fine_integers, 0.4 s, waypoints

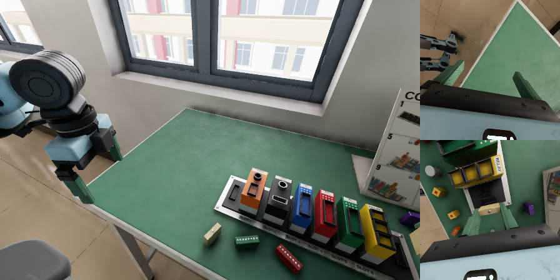R 536 -273 87, 0 21 -98, 100 -5 -1, 43. L 365 359 143, 1 -1 -100, 93 36 0, 110. Base. Camera 219 37 438, 73 34 -60, 42 -91 0
53639,-27302,8709,-21610,-20535,-2215,4283,36543,35911,14268,17747,25804,-30,10954,0,0,0

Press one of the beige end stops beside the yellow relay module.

53421,-26181,6364,-21232,-20893,-2173,3332,36576,35886,14283,17758,25838,-15,10954,63,21,0
